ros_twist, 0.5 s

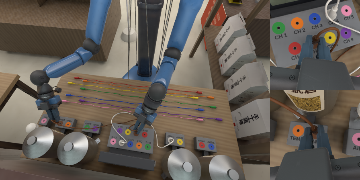R 695 -412 887, 64 19 -74, 29 -96 0, 12. L 690 22 896, 60 -30 -75, -44 -90 0, 12. Base. Camera 818 39 1541, -47 -8 -88, -14 99 -2

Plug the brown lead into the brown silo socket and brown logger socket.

right_twist: {linear: {x: 0.000, y: 0.001, z: -0.003}, angular: {x: 0.01, y: 0.00, z: 0.00}}
right_gripper: {position: 0.000}
left_twist: {linear: {x: 0.000, y: 0.001, z: -0.004}, angular: {x: 0.00, y: 0.00, z: 0.02}}
left_gripper: {position: 0.000}
cmd_vel: {linear: {x: 0.000, y: 0.000}, angular: {z: 0.000}}
